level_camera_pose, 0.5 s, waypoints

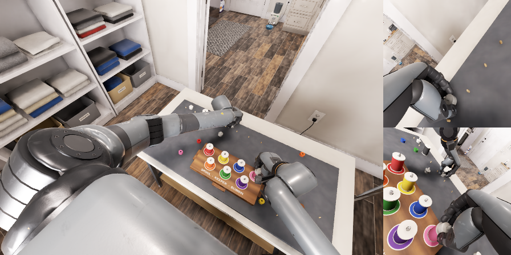R 272 622 259, 0 100 0, 9 0 100, 21, tips 16 26 124, 25 62 125, 6 65 125, -14 42 56. L 222 693 550, 0 100 1, -82 1 -57, 21, tips 17 -27 124, 25 -64 125, 6 -65 124, -13 -41 67. Camera 723, 0 80 61, 100 0 0
R568655315500600500509500600021t500500500i500500500m500500500r500500500 L555673387500600501418501443021t500500500i500500500m500500500r500500500

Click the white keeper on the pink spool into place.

R568652315500600500508500600032t500497500i501509499m500505500r500498509 L555673387500600502418501443003t501491498i499507499m500504499r500500499
